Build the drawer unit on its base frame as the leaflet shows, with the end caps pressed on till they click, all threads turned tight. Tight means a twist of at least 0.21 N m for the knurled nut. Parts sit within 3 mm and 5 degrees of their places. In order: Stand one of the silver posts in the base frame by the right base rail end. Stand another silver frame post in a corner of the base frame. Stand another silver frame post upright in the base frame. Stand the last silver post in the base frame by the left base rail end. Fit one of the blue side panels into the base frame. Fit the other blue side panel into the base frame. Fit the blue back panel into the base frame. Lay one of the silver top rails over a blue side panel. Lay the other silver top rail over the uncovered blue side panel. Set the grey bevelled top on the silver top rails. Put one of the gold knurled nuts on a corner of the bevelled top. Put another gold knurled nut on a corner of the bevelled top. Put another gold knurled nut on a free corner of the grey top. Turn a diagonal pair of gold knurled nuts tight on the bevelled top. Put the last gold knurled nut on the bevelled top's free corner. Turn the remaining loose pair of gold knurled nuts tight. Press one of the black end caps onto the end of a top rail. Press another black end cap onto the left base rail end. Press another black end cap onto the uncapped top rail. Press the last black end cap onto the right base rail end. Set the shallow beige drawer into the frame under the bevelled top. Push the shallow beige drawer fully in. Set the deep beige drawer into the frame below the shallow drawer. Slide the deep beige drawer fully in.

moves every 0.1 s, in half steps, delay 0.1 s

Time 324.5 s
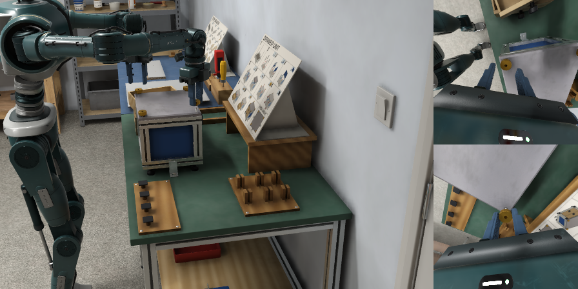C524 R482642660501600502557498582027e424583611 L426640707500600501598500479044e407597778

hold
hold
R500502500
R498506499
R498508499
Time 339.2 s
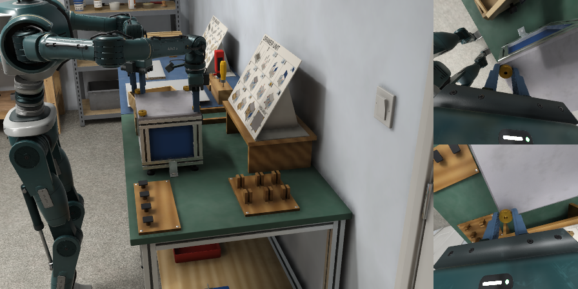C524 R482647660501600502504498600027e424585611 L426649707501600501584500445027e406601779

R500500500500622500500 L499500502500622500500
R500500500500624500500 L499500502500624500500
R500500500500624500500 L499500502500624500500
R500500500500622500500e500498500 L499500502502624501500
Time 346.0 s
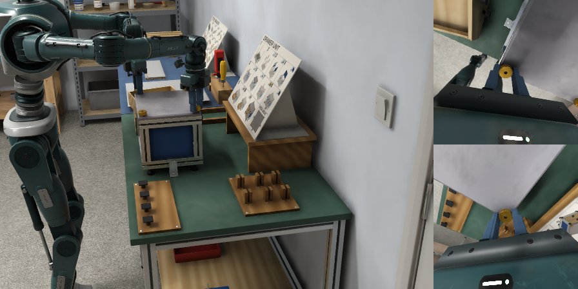C524 R482647660501600502564498577027e424585611 L426649707501600500531500405027e407599779

R500500500500622500500 L499500502502624501500
R500500500498624499500 L499500502500624500500e501486503
R500500500498624499500 L499500502502622501500
R500500500500624500500e498494499 L499500502502624501500
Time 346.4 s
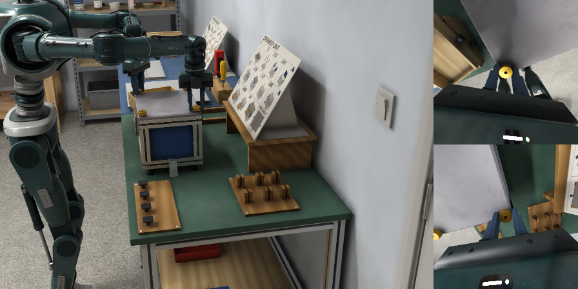C524 R482647660501600502600499500027e424584611 L426649707501600500447500415027e407597780

R500500500500622500500 L499500502502624501500
R500500500500622500500 L499500502500622500500e501490498
R500500500500624500500 L499500502500622500500
R500500500500624500500e502492504 L499500502502624501500
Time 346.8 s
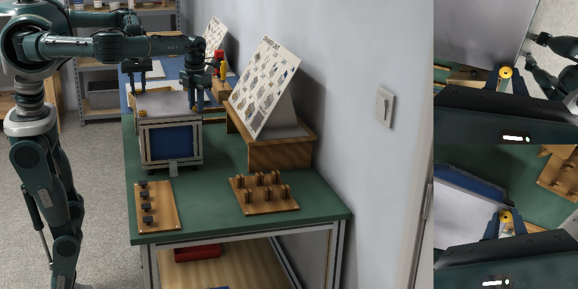C524 R482647660501600502564501423027e424583611 L426649707501600500401501486027e407595780

R500500500500624500500 L499500502502624501500
R500500500500624500500 L499500502502624501500e501492498
R500500500500622500500 L499500502500622500500
R500500500500622500500e501492503 L499500502500622500500
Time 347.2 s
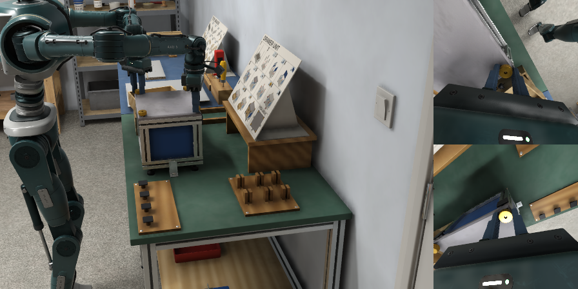C524 R482647660501600502481502402027e424582611 L426649707501600500427501568027e407594780

R500500500500622500500 L499502502502622501500e501492498
R500500500500624500500 L500502500502624501500
R500500500500624500500 L500502500500624500500
R500500500500624500500e501494503 L500502500500624500500e500494500
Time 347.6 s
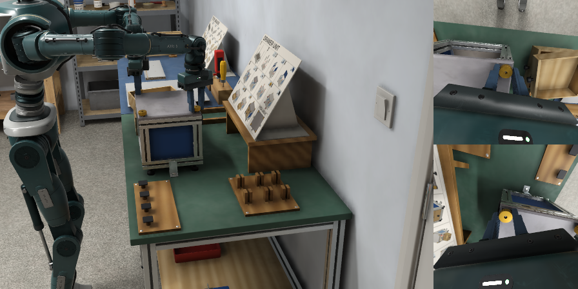C524 R482647660501600502413502452027e424581612 L426649707501600500506500600027e407592780

R500500500500622500500 L499502502500622500500
R500500500500622500500 L499502502500622500500
R500500500500614500500e501492503 L499502502500614500500
R500500500500574500500 L499502502502574501500
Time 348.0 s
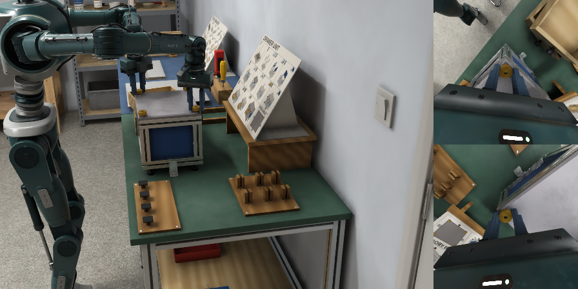C524 R482647660501600502406500535027e424580612 L426649707501600500580499560027e407591780

R500500500500532500500 L499502502502532501500
hold
L500500500500500500500
R500500500500492500510 L500500500500490500510
